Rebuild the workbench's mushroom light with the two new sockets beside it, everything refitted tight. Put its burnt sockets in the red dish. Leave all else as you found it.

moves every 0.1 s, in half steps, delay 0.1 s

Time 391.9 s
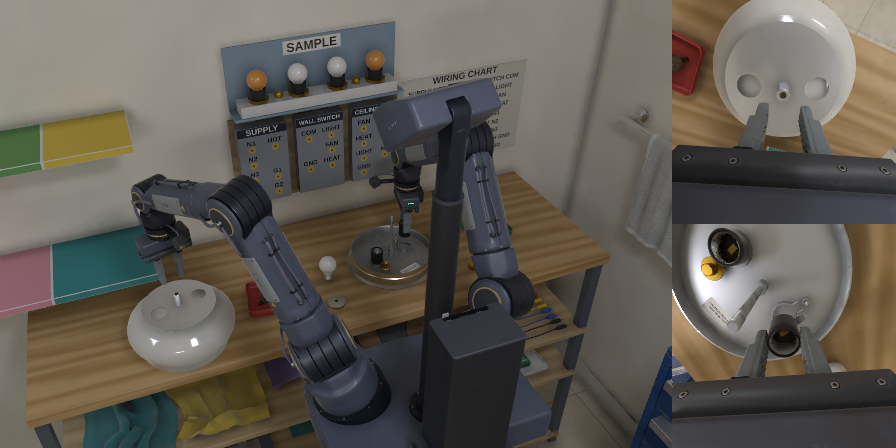C535 R534769627500600500485500599033e561669566 L394742543500600500420500440033e449659493

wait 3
R504500499 L504498499
R506500499
L504498499
hold
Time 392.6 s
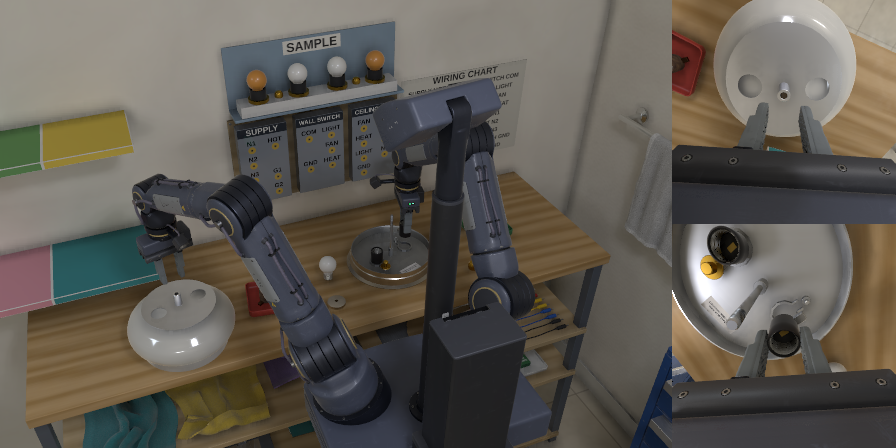C535 R535769627500600500485500599033e561669566 L394742543500600500420500440033e449659493

hold
R502516500500502500500 L501520498
R502534500500506500500 L501540498e499504521
R502542500500508500500 L502548500
R501540498500508502500 L502544500
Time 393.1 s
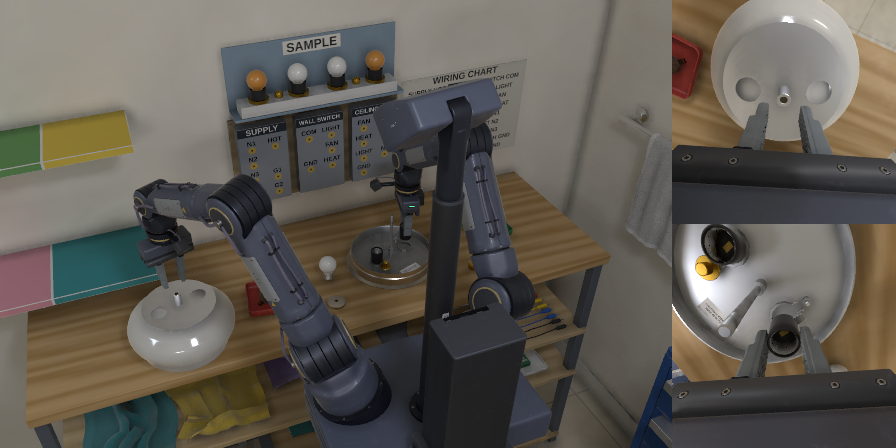C535 R535774627500600500488500599033e559671568 L394748543500600500420500440033e449660496

R500530498 L501536498
R501520498 L503526497500500500482
R501510498502496500500 L501514498
R501508498500494498500
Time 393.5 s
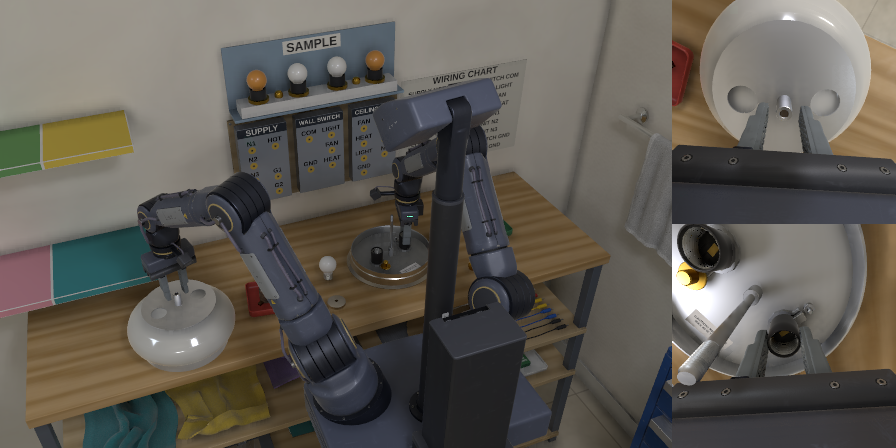C535 R535779627499600501490499600033e558672569 L394755543500600500420500440033e448661498

R501508498498494499500
R501508498498494500500
R501508498498492500500
R501510498498492500500
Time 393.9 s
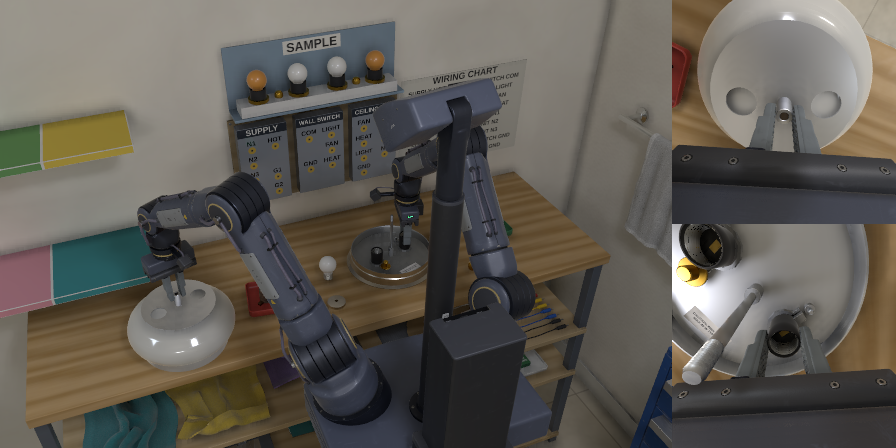C535 R535779627500600501485499599033e558673570 L394756543500600500420500440018e448661498

R501506498500492500500
hold
R501498498500496500500
hold
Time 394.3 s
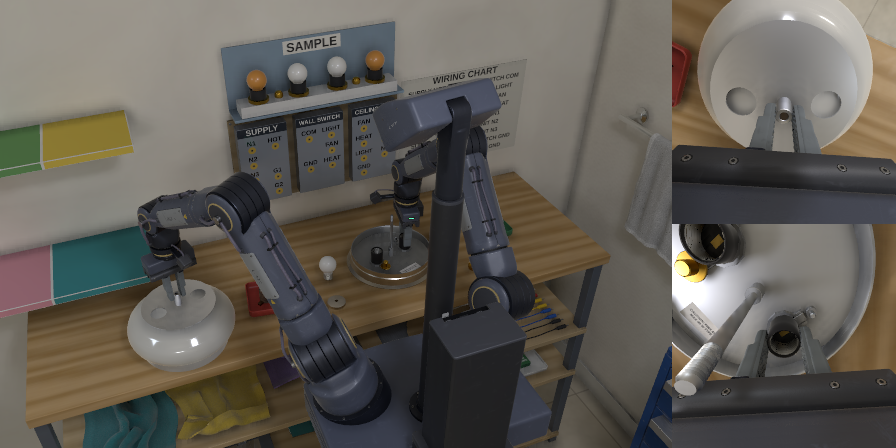C535 R535781627500600500481500598033e558673570 L394756543500600500420500440017e448661498

hold
R501498498500498500513
hold
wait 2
R502496500
